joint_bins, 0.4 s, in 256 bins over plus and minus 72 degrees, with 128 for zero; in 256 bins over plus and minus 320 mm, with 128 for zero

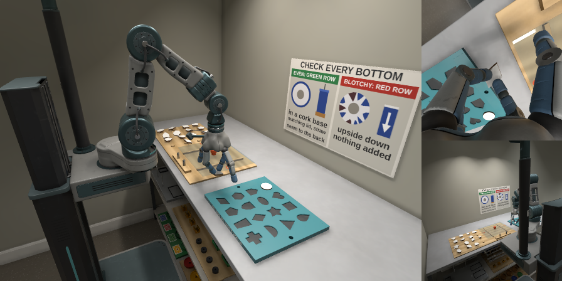R joints 67 -57 4 135 -1 41 -24, 392 -192 85, 0 1 -100, 96 27 0, 8, tips 0 -12 158, 98 0 156, 0 15 158, -98 0 156. Torso joints 588. Base. Camera 25 -924 558, 39 83 -40, 90 -43 -1

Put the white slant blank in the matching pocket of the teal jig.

139 144 141 122 128 121 122 0 128 128 128 128 128 128 128 128 128 128 128 128 128 128 128 128
